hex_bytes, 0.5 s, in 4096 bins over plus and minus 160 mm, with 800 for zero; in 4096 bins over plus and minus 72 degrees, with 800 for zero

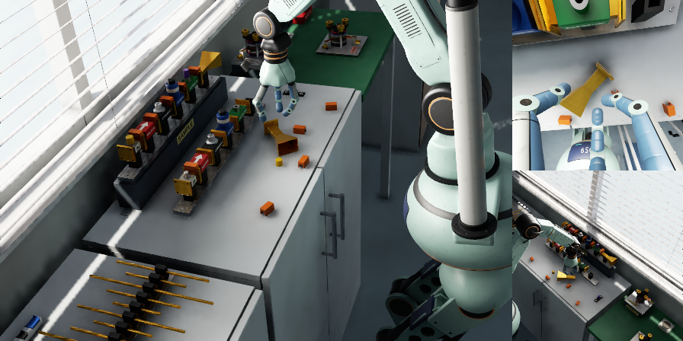R -16 912 1541, 0 100 0, 84 0 54, 39, tips 0 -52 146, 13 8 146, -13 7 146. Base. Camera 1002, -5 58 81, 100 9 0

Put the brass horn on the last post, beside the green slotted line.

7D982A91F7FF8008F3B93800800800800800800800800800800800800
